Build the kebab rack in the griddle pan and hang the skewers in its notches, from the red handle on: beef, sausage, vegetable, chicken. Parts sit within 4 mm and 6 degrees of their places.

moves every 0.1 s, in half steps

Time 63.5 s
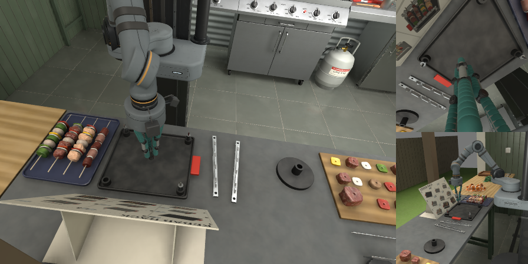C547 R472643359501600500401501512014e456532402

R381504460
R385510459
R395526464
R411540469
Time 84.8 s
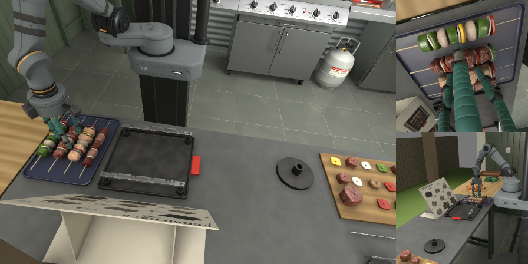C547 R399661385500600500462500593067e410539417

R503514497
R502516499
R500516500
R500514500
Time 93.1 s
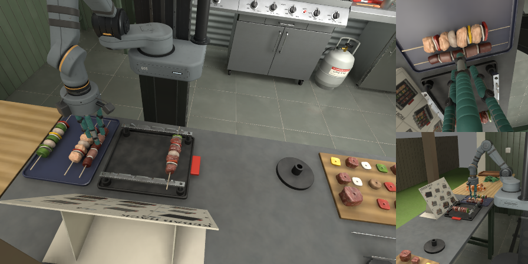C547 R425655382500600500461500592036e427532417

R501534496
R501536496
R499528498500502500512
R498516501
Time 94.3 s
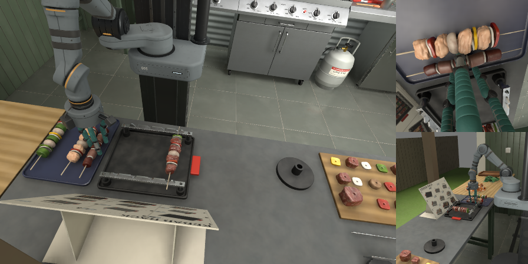C547 R424667382500600500462500592048e426540408

hold
R500500500500500500484
hold
hold
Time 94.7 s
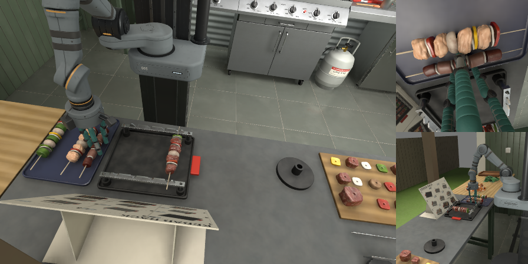C547 R424667382500600501462499592042e426541408

hold
hold
hold
hold
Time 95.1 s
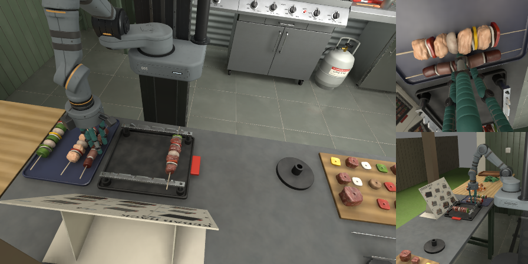C547 R424667382500600500462500592036e426540408

hold
R500474500500500500496
R502444499
R514414497
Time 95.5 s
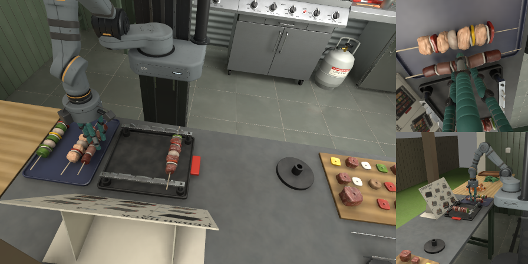C547 R425659382500600500462500592036e426536411

R532400495
R568414488
R601438481500498500500
R621466476
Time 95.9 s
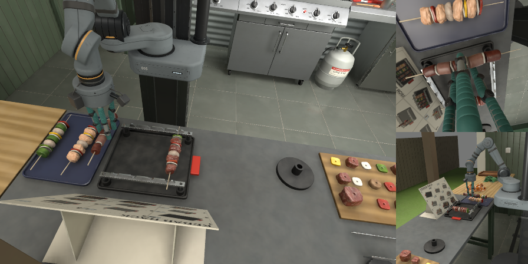C547 R441642379500600499461501592035e435527420

R627484476502498499500
R630498477502498499500
R628508478e568516469
R619520479499498498500
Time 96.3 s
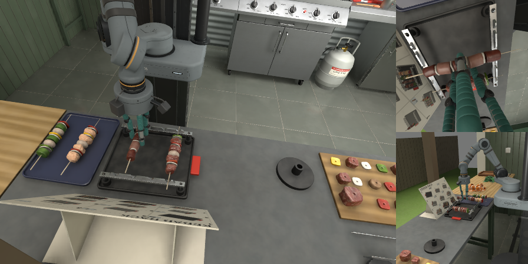C547 R468643374499600501460499592035e450528414

R604530482
R570538487
R534540493
R508524497
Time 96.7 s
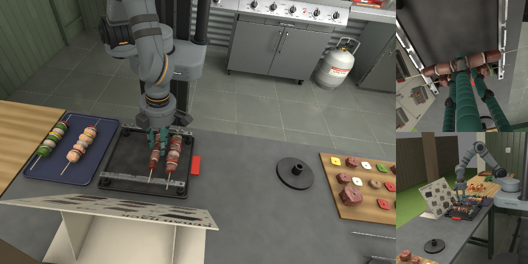C547 R481651371500600501460499591035e461533407

R500506500
hold
hold
R500512500
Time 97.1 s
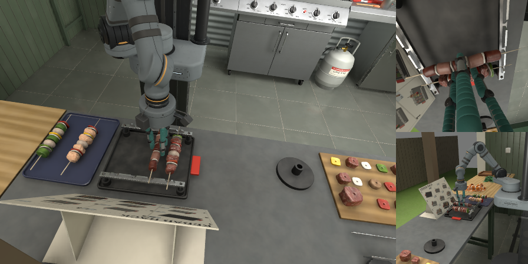C547 R481651371500600500460500592035e461534406

R500522500
R500522500
R500516500
R499514503
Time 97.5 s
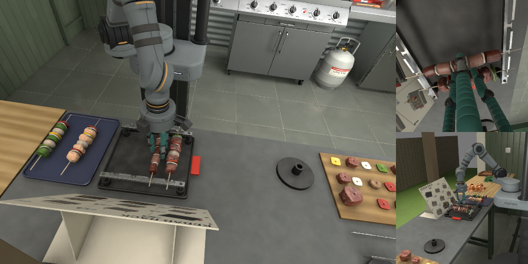C547 R481656372500600500460500592035e462536404

R500514500
R500510500
hold
hold
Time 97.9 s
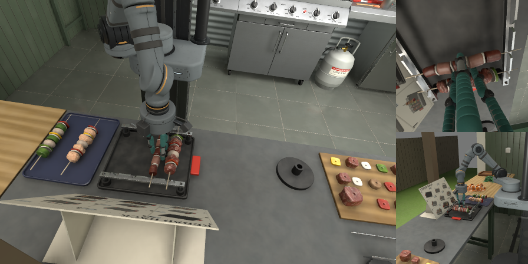C547 R481657372500600500460500592035e463537403

hold
hold
R502500499500500500510
R502500499500500500508
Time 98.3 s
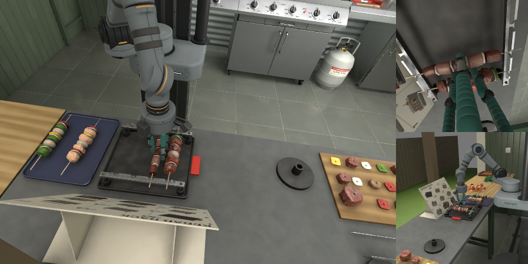C547 R481657372500600501460499592037e463537403

hold
R500496500
R500476500
R496454501
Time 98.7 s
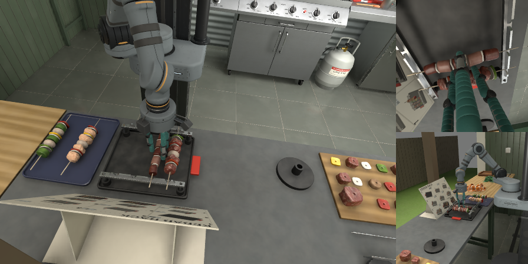C547 R482654371500600500460500592043e462536404

R478444503
R454450507500500500522
R424466511
R402482516
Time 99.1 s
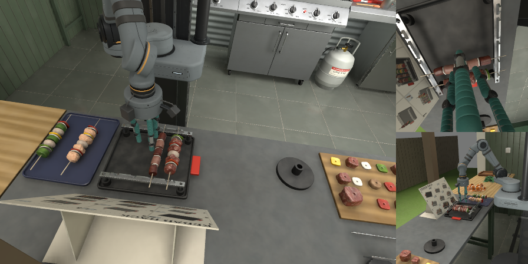C547 R469644373501600500460500592053e454530411

R386494519
R378498520501502502500
R375500519
R375500519
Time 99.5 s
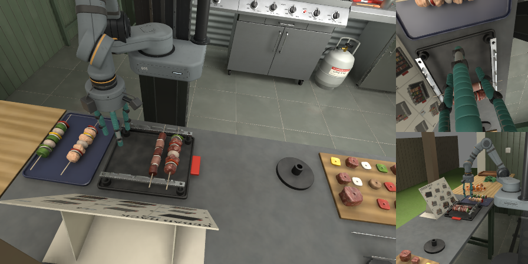C547 R443644378501600500460500592065e439527418

R374500521
R374500521
R375500519501502502500
R375500519
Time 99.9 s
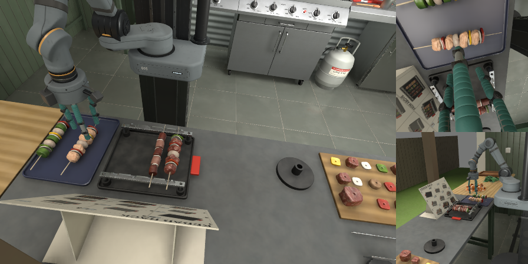C547 R416644382501600500461500592065e425528422

R375504519e435516520
R377510518
R388524519
R403538514
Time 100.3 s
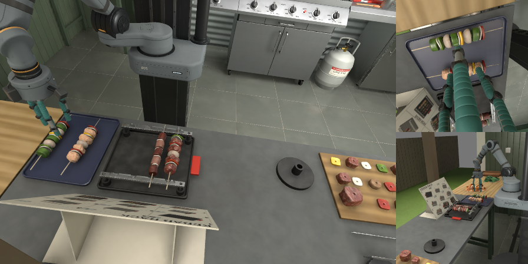C547 R391648386501600500461500592066e411532425

R437544508499502503500
R472540503
R494524500
hold
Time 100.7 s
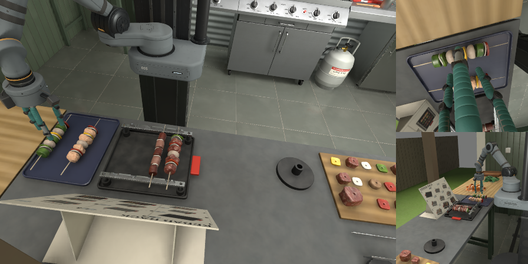C547 R385655387500600500462500593065e404538422

hold
hold
R499516496500498500500
R500532494
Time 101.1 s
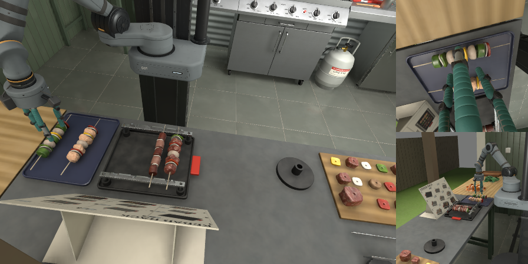C547 R384657387500600500461500592065e404538422

R501540496
R499538498
R500534500
R500528500
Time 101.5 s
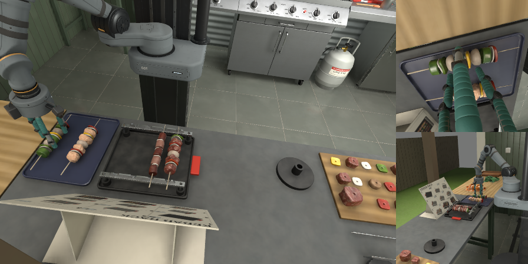C547 R385665386500600500461500592066e402543417

R500516500
R500506500
hold
R500500500500500500479
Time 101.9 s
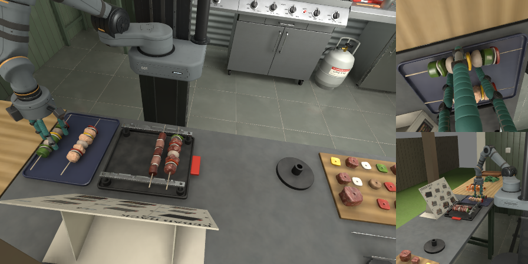C547 R385666386500600500461500592065e401544416

hold
hold
hold
hold
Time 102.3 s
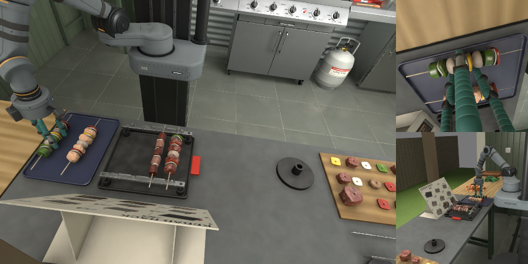C547 R384666386500600500461500592050e401544416

hold
hold
hold
R500474500
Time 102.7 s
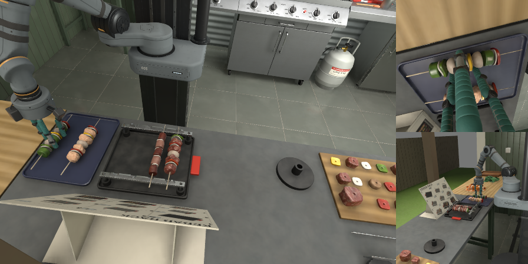C547 R385666386500600500461500592048e401544416

R503446501
R515416499
R534404495
R568416488
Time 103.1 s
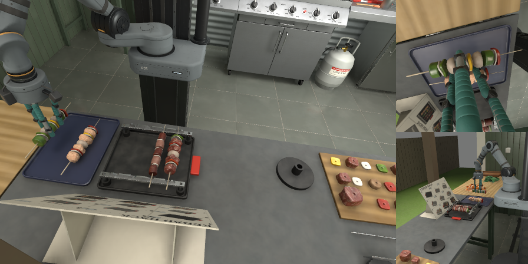C547 R389648385500600499461501592048e407534423

R599440481502498499500
R618466479e565476504
R626484479502498499500
R626496481501498497500
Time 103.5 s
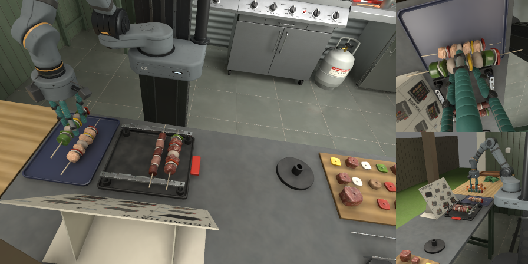C547 R415641381499600500460500592048e422528425

R628500478499496498500
R627500476
R628500480
R626502479501498497500
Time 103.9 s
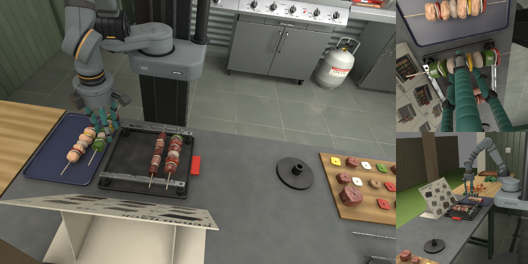C547 R442641376499600500459500591048e436527420

R624508479
R616520480499498498500
R600532483
R566538488499498498500e538528470
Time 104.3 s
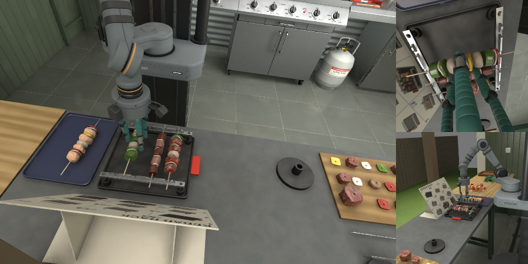C547 R466647372499600500457499590048e450529411

R532536494e520524478
R508522499
hold
hold
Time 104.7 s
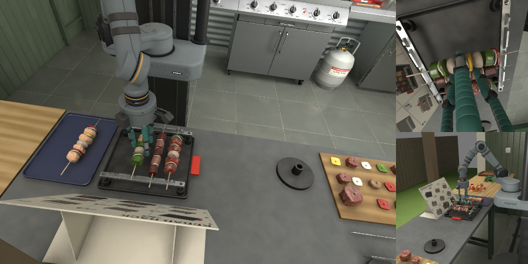C547 R468651372500600500457500590048e453533408

hold
hold
R499510498
R499520498
